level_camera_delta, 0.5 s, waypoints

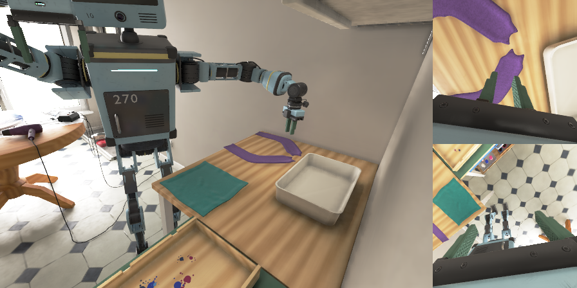R -390 18 534, 0 100 0, -92 0 -39, 110. L 391 355 970, 0 100 1, 28 1 -96, 29. Base. Camera 510, 1 41 91, 100 -2 0

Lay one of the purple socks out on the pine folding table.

R500500500 L564535544500479499497 B500500500
